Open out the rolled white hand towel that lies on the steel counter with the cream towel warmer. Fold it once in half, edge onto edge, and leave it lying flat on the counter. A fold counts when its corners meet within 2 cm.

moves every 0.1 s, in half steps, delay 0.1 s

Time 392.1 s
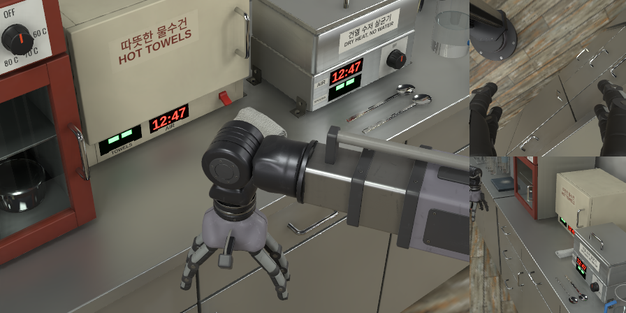C541 R500731448500600500401500515126t518426647i518574647m482574647r482426647e523670439

hold
R508500530502494502500t500506500i500494500m500494500r500506500
R521500578505486503500t500512500i500489500m500489500r500511500
R531500608507480504500t500511500i500489500m500489500r500511500
R531500619509478506500t500509499i500489499m500489499r500511499
R531498619509478506500t500506500i500489500m500489500r500511500
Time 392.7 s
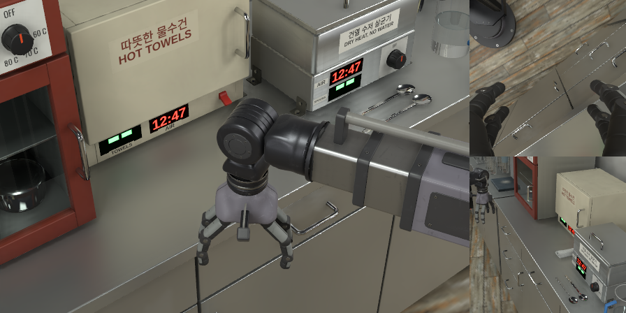C541 R505731469496600504400496502107t518439647i518561647m482561647r482439647e529670454

R533498617509478504500t500505500i500489500m500489500r500511500
R531498617512478502500t500505500i500488500m500488500r500512500
R529498614512478502500t500507500i500489500m500489500r500511500
R531498617511478504500t500508500i500489500m500489500r500511500
R531496615511480504500t500508500i500488500m500488500r500512500
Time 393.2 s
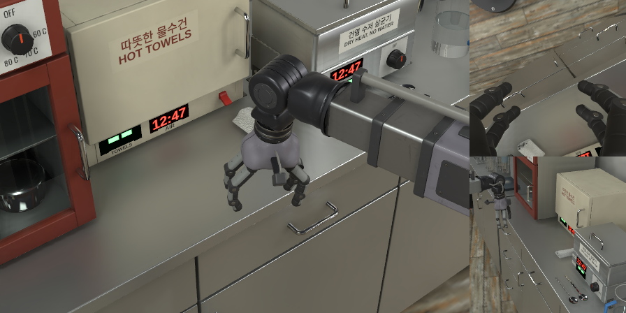C541 R514731501491599512402493480080t518449647i518544647m482544647r482456647e538670478

R532496613510480502500t500509500i500488500m500488500r500512500
R531496615510480500500t500509500i500488500m500488500r500512500
R531496619512478502500t500509500i500488500m500488500r500512500
R531496617512478502500t500510500i500488500m500488500r500512500
R531494615512480500500t500512500i500494500m500494500r500506500
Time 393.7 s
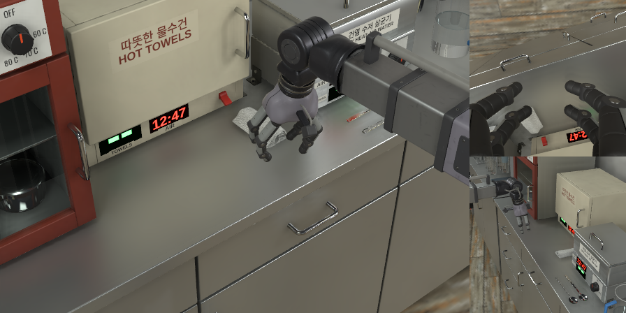C541 R522730533485597518408494460049t518462647i518527647m482527647r482473647e547670502

R531494615514480501500t500512500i500494500m500494500r500506500
R529494614514480501500t500512500
R529494614512480500500t500504499i500491498m500491498r500509498
R526496599510482500500t500513496i500478492m500478492r500522492
R521496576508486500500t500501500i500499500m500499500r500501500
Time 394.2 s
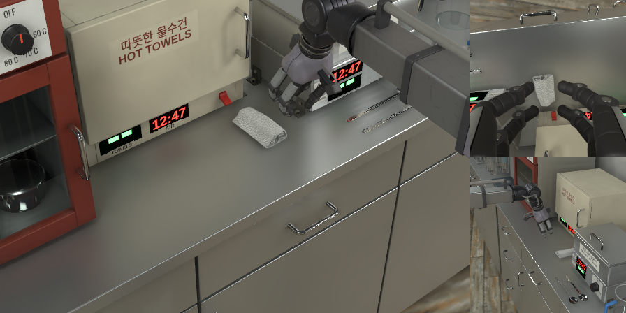C541 R531728564480595525418498443022t518477646i518515645m482515645r482485645e555670527

R511496543506492499500t500509498i500492497m500492497r500508497
R505498515t500497502i500512504m500512504r500488504
hold
hold
hold
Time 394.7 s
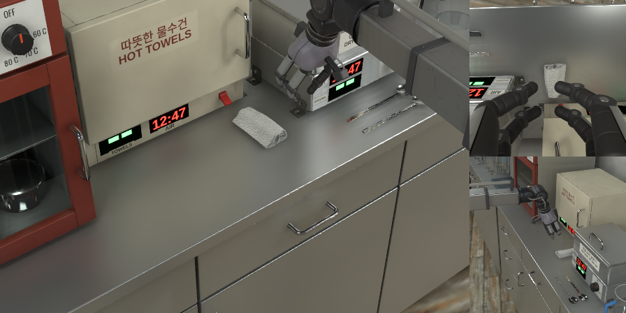C541 R532728569480594527420500440025t518479646i518519646m482519646r482481646e557670531

R500504500
R500516500e500516500
R500530500e500532500
R500544500e498540502
R500556500e495544505
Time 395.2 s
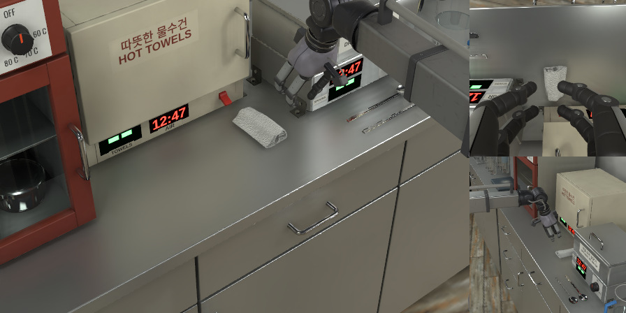C541 R532733569480594527420500440026t518479647i518521647m482521647r482479647e557675531

R500558500e495544505
R500556502e497544504
R500554500e500544502
R500556500e500544500
R500554500e500542500
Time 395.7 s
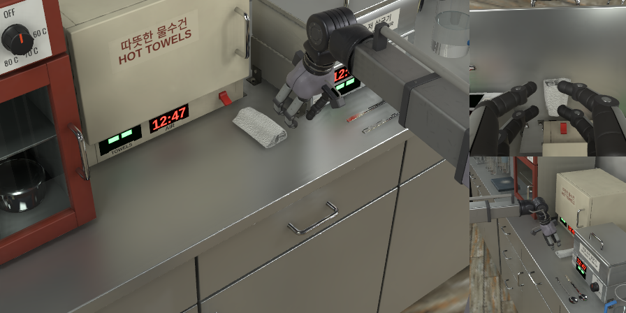C541 R532746569481595526420500440026t518479647i518521647m482521647r482479647e556688532

R500554500e500544500
R500546500e503542496
R500534500e504538493
R500516500e503518496
hold
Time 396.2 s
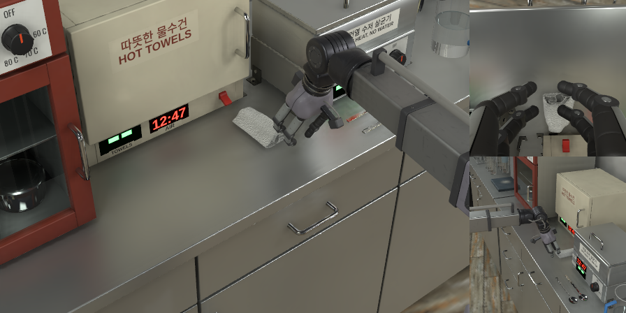C541 R532756569480594527420500440026t518479647i518521647m482521647r482479647e557698531

hold
hold
hold
R491500514492498511500
R479498530484496519500
R475496542479494522500
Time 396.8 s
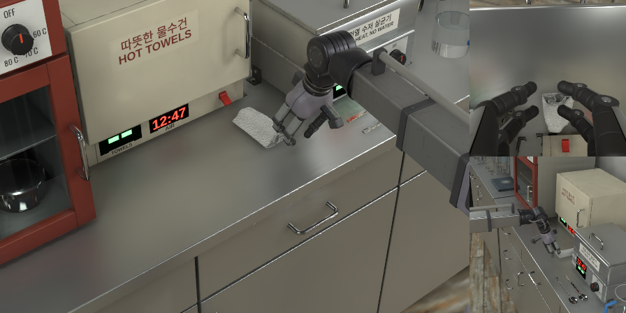C541 R531756571475594523420493440026t518479647i518521647m482521647r482479647e558698537

R472496545476494519500
R467500550474496507500
R462506553475496495500
R466512546477496485500
R477512532482496480500
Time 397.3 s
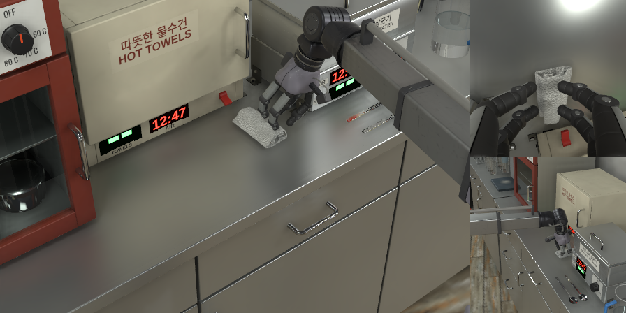C541 R522756584468595500424474441026t518479647i518521647m482521647r482479647e551698564

R486510520488498481500
R492506511491498484500
R495502503496500491500
R498500502
hold
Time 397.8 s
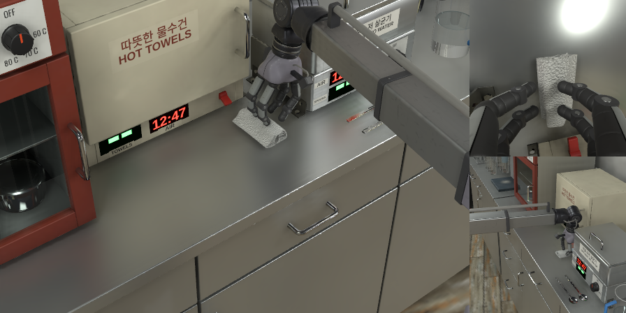C541 R519758588480598491421479442026t518479647i518521647m482521647r482479647e543698571

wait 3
R500500500
R500502500
R500504500
R500506500
R500506500
R500506500
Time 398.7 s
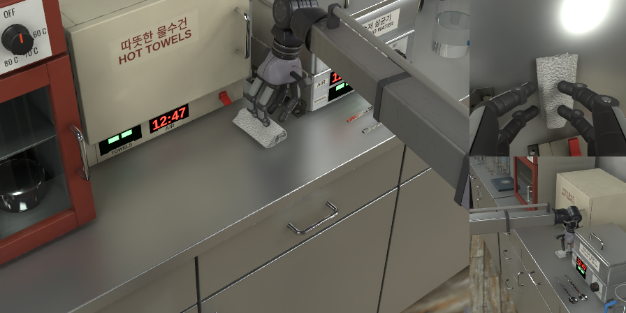C541 R519759588480598491421479442026t518479647i518521647m482521647r482479647e543699571

R500508500
R500508500
R500510500
R500510500
R500510500
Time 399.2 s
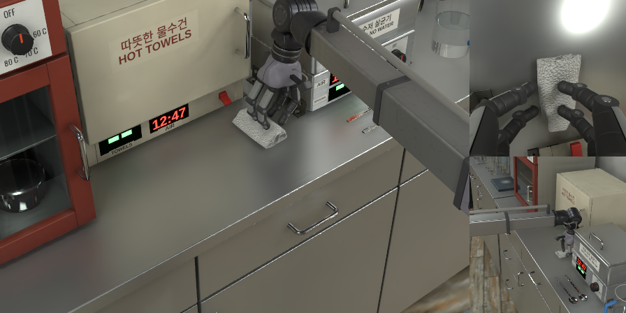C541 R519761588480598491421479442026t518479647i518521647m482521647r482479647e543702571

R500510500
R500510500
R500510500
R500498502e500496500
hold
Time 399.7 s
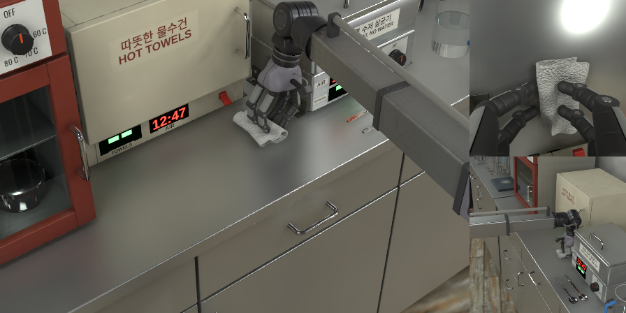C541 R520763588480598491422479442025t518480646i518521647m482521647r482479647e543703571

hold
hold
hold
Rt500505500i500495500m500495500r500505500
hold
Rt500505500i500495500m500495500r500505500
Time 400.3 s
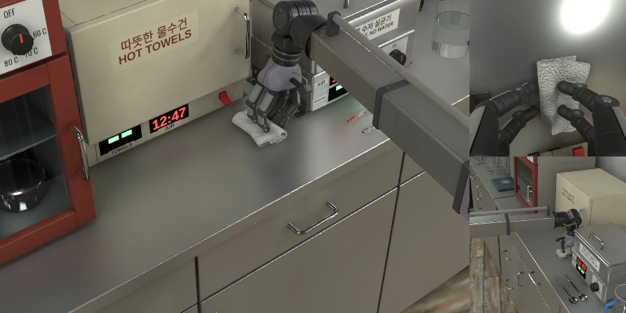C541 R519763588480598491422479442022t518481647i518519647m482519647r482481647e543703571

Rt500505500i500495500m500495500r500506500
Rt500505500i500495500m500495500r500505500
Rt500505500i500495500m500495500r500506500
Rt500505500i500494500m500495500r500506500
Rt500505500i500494500m500494500r500506500
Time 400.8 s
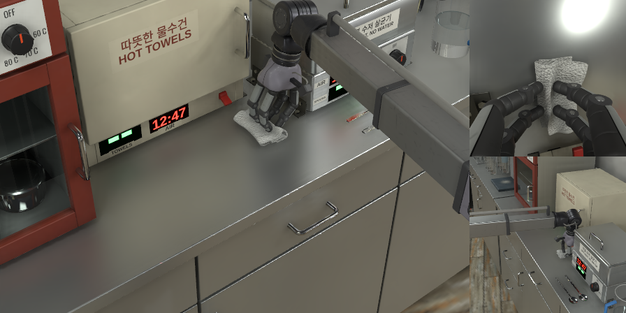C541 R519763588480598491422479442009t518488647i518513647m482513647r482488647e543703571

Rt500505500i500494500m500494500r500506500
Rt500505500i500493499m500494499r500507499
Rt500506499i500492499m500493499r500507499
Rt500507499i500497499m500493499r500508499
Rt500503499m500495499r500504499
Rt500514493i500479490m500481490r500521489
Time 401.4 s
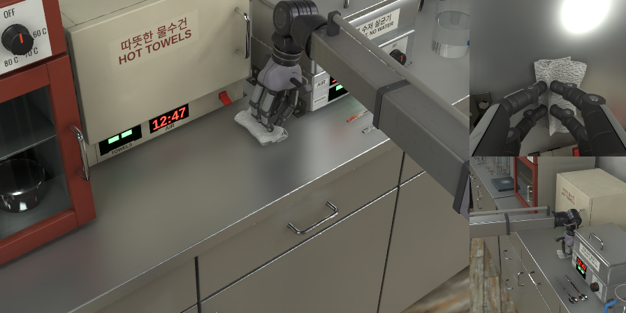C541 R519763588480598491421479442000t518494648i518510648m482509648r482493648e543703571

Rt500525485i500463478m500466478r500535477
Rt500532479i500454467m500456467r500545465
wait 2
R504494482507502516500
R507484465513502533500
R514474454514502540500
R513468458508502538500
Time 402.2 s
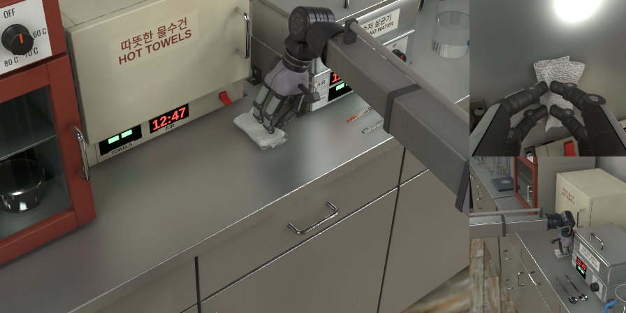C541 R520759582462592499426469441000t518494647i518509648m482509648r482493648e554703560

R511464457498500538500
R511458455488498538500
R511454457480494537500r500544466
R510452461477492534500
R509450467475492532500
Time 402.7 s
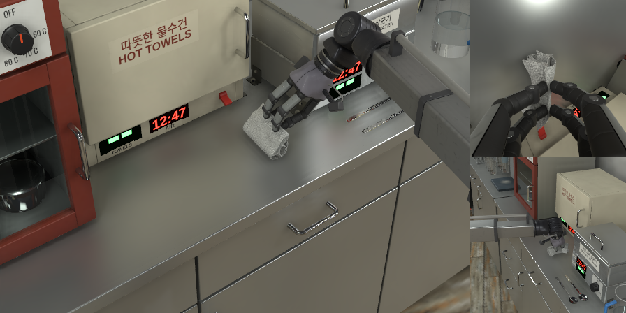C541 R522748570433573488443439445000t518494647i518509648m482509648r482493648e572703554

R508446469473492531500
R507440475471492531500
R506436481471492531500
R505434485472490529500
R503432486472488529500
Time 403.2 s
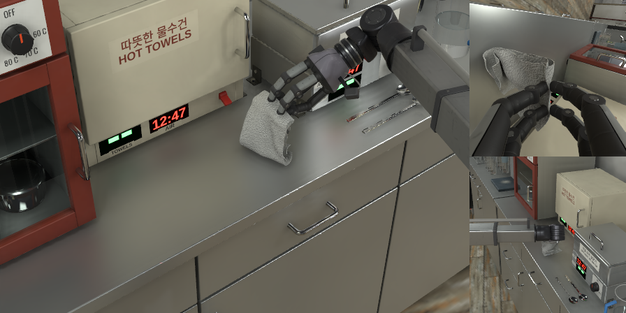C541 R524731563418546467468414460000t518494647i518509648m482509648r482493648e582703560

R502432490470488526500
R503432495468488524500
R501444496474490517500
R500458498481492512500
R500478500490496508500
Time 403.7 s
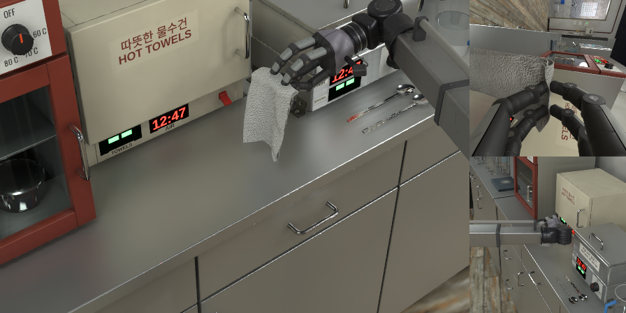C541 R524715560415520451489403481000t518494647i518509648m482509648r482494648e583703567

hold
hold
hold
hold
hold
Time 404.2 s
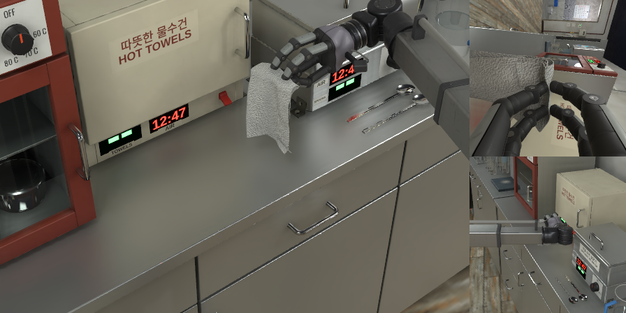C541 R524714561415518450490402482000t518494647i518509648m482509648r482494648e583703568

hold
hold
hold
hold
hold
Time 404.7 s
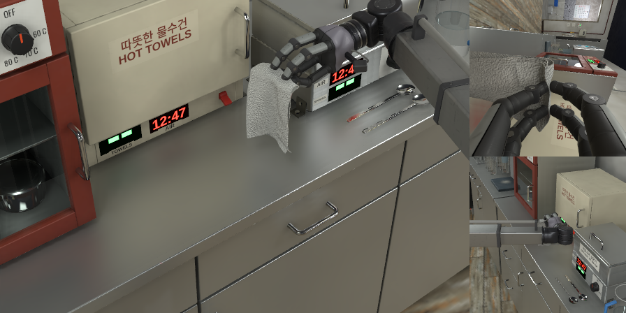C541 R524714561415518450490402482000t518494647i518509648m482509648r482494648e583703568

hold
hold
hold
hold
hold
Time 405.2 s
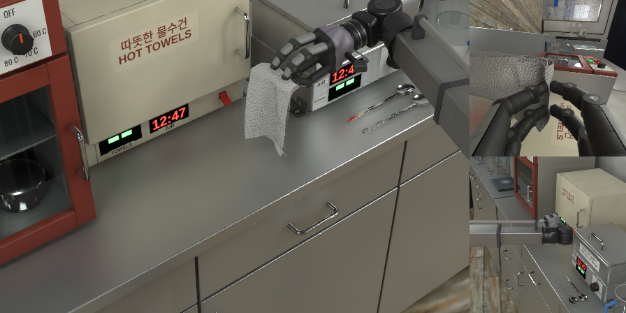C541 R524714561415518450490402482000t518494647i518509648m482509648r482494648e583703568

hold
hold
hold
hold
hold
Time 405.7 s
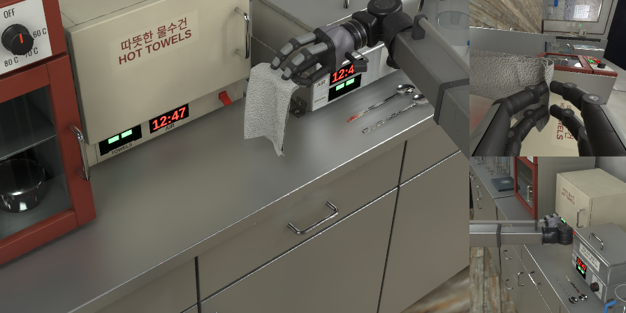C541 R524714561415518450490402482000t518494647i518509648m482509648r482494648e583703568

hold
hold
hold
hold
hold
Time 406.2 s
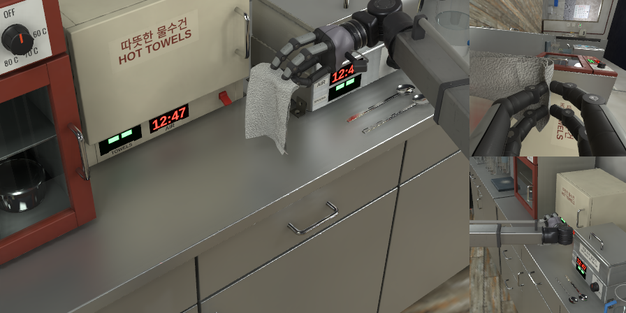C541 R524714561415518450490402482000t518494647i518509648m482509648r482494648e583703568

hold
hold
hold
R479522483504498491500
R457544469508496479500
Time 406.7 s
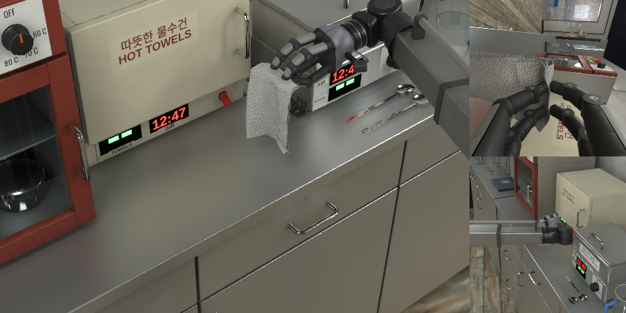C541 R522716559416521450487403481000t518494647i518509648m482509648r482494648e581703567

R445554460510496473500
R447552462509498475500
R445548460507496475500
R445544458507496475500
R441544457507496477500
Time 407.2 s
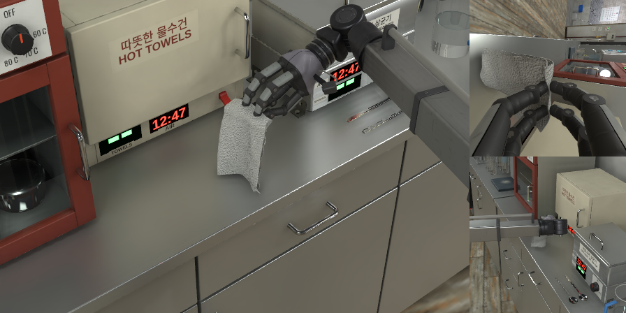C541 R508730548426544449466410472000t518494647i518509648m482509648r482493648e563703557

R441542457509496477500
R441544457511498478500
R442544455515500479500
R443542458516500481500
R440542455517500479500
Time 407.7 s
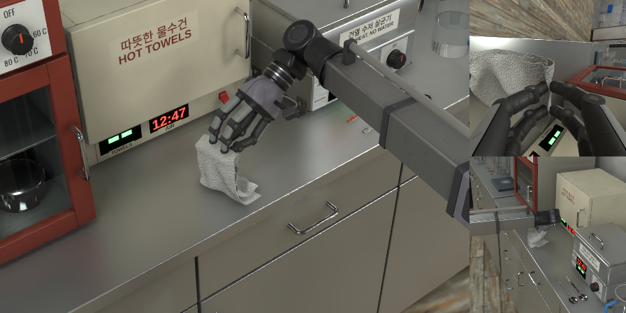C541 R492742537438564454449423462000t518494647i518509648m482509648r482493648e543703544

R440544455517500477500
R443542458517500475500
R441542457520500473500
R441542457520500473500
R447538458520500472500
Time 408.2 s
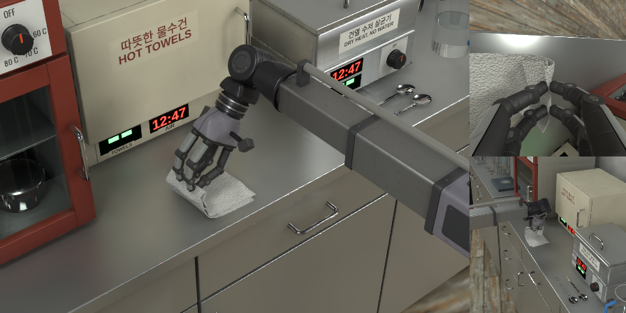C541 R476754525455583467433444450000t518494647i518509648m482509648r482493648e520703527

R451534461520500472500
R461526471517502477500
R475516483511502486500
R488508489506500493500
hold
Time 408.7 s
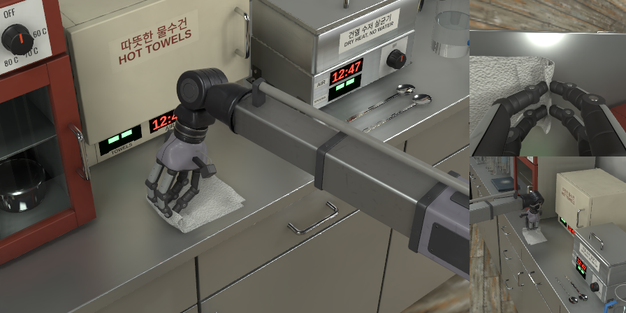C541 R468760519471593479425464445000t518494647i518509648m482509647r482493648e504703515

hold
R500500502500500500500
hold
R500500500t500527482i500460472m500461473r500540471
Rt500510492i500480488m500481488r500519487
Rt500489498i500506497m500506497r500492497
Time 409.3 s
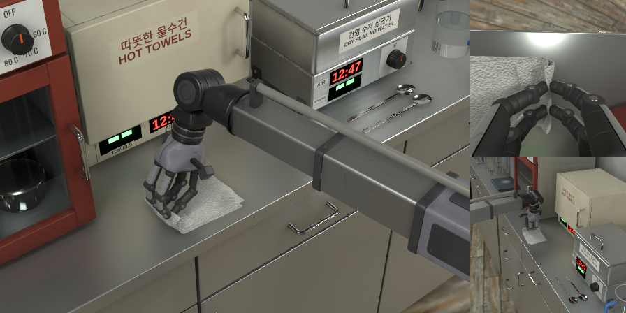C541 R468760519471593479425464444000t518493647i518509647m482509647r482493648e503703515

Rt500482500i500516500m500516500r500482499
Rt500481501i500520501m500519501r500480500
Ri500515501
Rt500496500i500506500m500506500r500494500
Rt500501500i500501500r500499500
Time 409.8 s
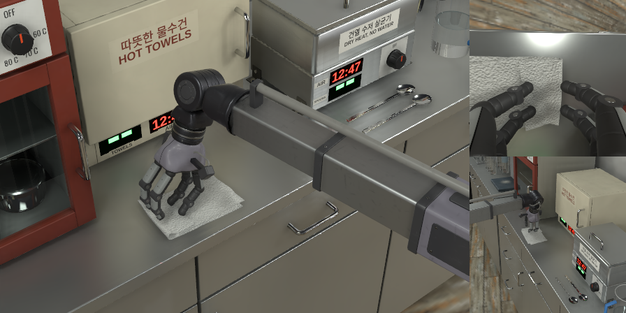C541 R468760519471593479425464444037t518473647i518526646m482526647r482474646e503703515

Ri500499500m500499500r500501500
hold
Rr500501500
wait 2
R504490501499510516500
R506476501496520530500t500497500i500503500m500503500r500497500
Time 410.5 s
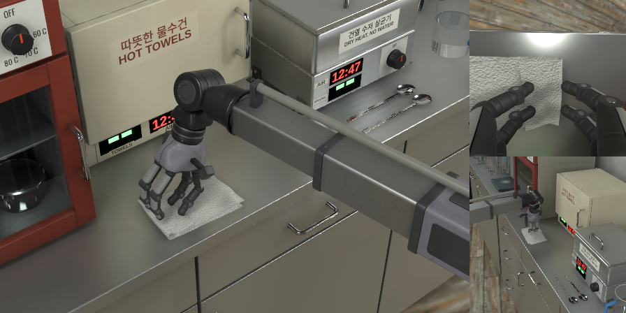C541 R467759519467592479425461447035t518475647i518525646m482525647r482475646e506703515

R512470502493532533500t500491500i500508500m500508500r500492500
R513470507492544529500t500486500i500514500m500514500r500486500
R517478508488558518500t500484500i500516500m500516500r500484500
R520486510482568509500
R522492513478572506500
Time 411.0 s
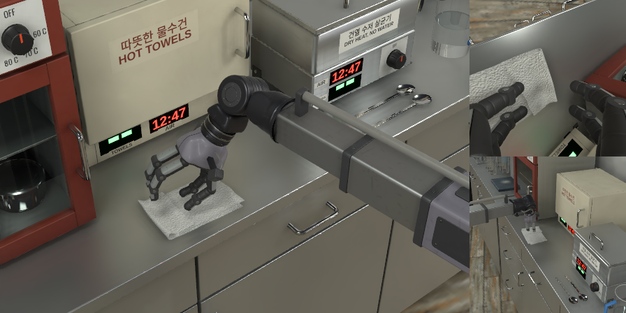C541 R471752521442581494420441488067t518458647i518541647m482541647r482459647e524703507

R521494515474574505500
R521494515473572505500
R521496515470570506500
R521498515468570508500
R522500513466570507500
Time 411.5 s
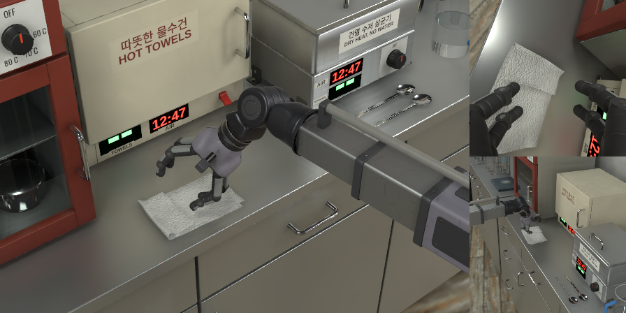C541 R477751526440579513438444554072t518456647i518544647m482543647r482457646e531703500

R520504514464570505500
R518508514464568505500
R516508513466568505500
R516510511466570505500
R516510510468570506500
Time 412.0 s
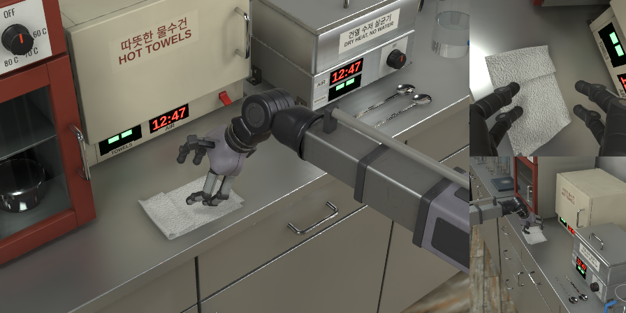C541 R482753530448582524491467594072t518456647i518544647m482543647r482457646e532703498

R516510511470570506500
R516508511472574506500
R514508511476574507500
R514506509480574510500
R514504511483572511500
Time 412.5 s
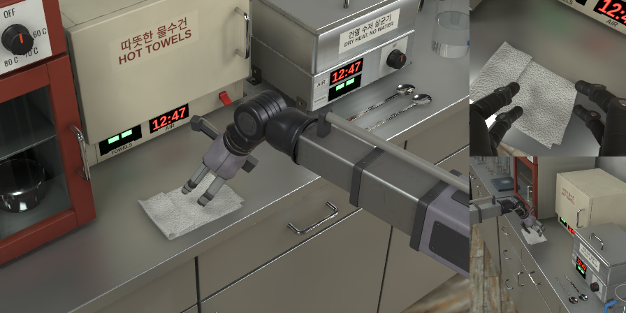C541 R487755533461585535556492583072t518456647i518544647m482544647r482457646e529703495

R511504508488560508500
R507502506493544507500
R504500503495524503500
R502500500498508502500
hold
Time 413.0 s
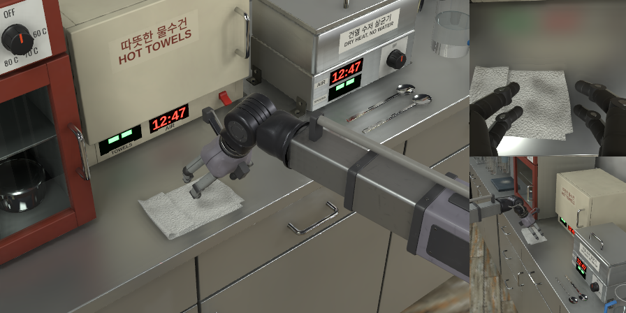C541 R489755534470586540580500559072t518456647i518544647m482544647r482457646e526702493

hold
R484518489488502491500t500505500i500495500m500495500r500505500
R472532480473506482500
R472532486466506477500t500505500i500495500m500495500r500505500
R487524495466502477500t500507499i500489499m500489499r500511499
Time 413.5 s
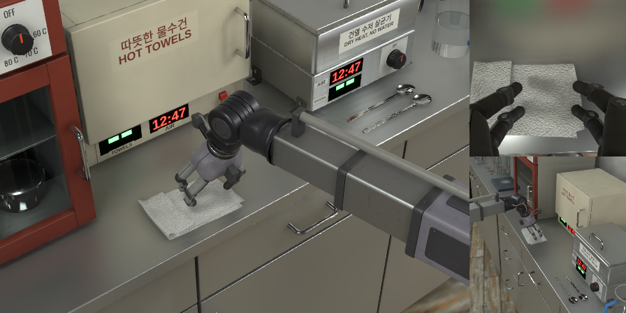C541 R485761531481594527582501557063t518461647i518539647m482539647r482461646e515703499

R496520501466500477500t500501500i500499500m500499500r500501500
R495516503468500477500
R497508504475500481500
R500502502480500486500
Rm500504501
